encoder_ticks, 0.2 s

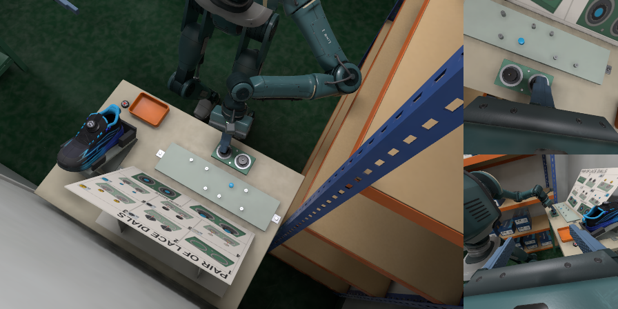R joints 2 48 25 121 -50 87 -50, 324 -237 247, 6 97 -22, 100 -6 2, 110. L joints 33 58 -41 125 -141 86 58, 461 279 50, 52 7 -85, 14 -99 0, 0. Torso joints 386. Base. Camera 778 473 1015, -30 -16 -94, -50 87 1
2065,2594,2333,3423,1481,3043,1480,110,2424,2709,1582,3470,447,3023,2709,0,386,0,0,2048

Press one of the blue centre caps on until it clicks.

2067,2595,2330,3422,1480,3042,1481,110,2418,2707,1578,3463,441,3015,2708,0,386,0,0,2048
